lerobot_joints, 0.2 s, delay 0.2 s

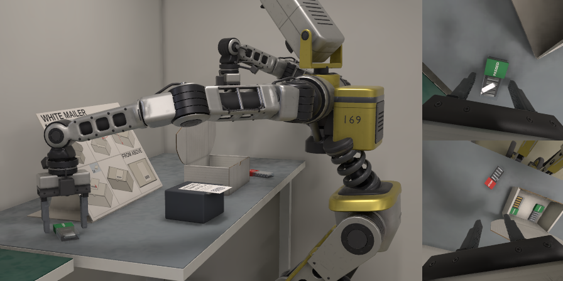R joints 105 47 -80 106 -73 107 -154, 400 -190 992, 0 0 -100, -60 80 0, 48. L joints 95 59 -118 42 -70 76 -59, 475 582 783, 0 0 -100, -64 -77 0, 72. Torso joints 297. Base. Camera -345 1551 1143, 42 -90 -14, -91 -42 -1
{"right_j1.pos": 105.0, "right_j2.pos": 46.7, "right_j3.pos": -79.7, "right_j4.pos": 106.5, "right_j5.pos": -73.4, "right_j6.pos": 107.3, "right_j7.pos": -153.8, "right_grip.pos": 44, "left_j1.pos": 94.7, "left_j2.pos": 59.0, "left_j3.pos": -118.0, "left_j4.pos": 42.2, "left_j5.pos": -70.2, "left_j6.pos": 76.3, "left_j7.pos": -59.4, "left_grip.pos": 65, "t1.pos": 297.2, "forward.pos": 0.0, "left.pos": 0.0, "turn_left.pos": 0.0}

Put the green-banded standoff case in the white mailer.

{"right_j1.pos": 105.0, "right_j2.pos": 46.7, "right_j3.pos": -79.7, "right_j4.pos": 106.5, "right_j5.pos": -73.4, "right_j6.pos": 107.3, "right_j7.pos": -153.8, "right_grip.pos": 44, "left_j1.pos": 93.2, "left_j2.pos": 58.7, "left_j3.pos": -117.7, "left_j4.pos": 41.4, "left_j5.pos": -69.7, "left_j6.pos": 75.1, "left_j7.pos": -59.9, "left_grip.pos": 65, "t1.pos": 297.2, "forward.pos": 0.0, "left.pos": 0.0, "turn_left.pos": 0.0}
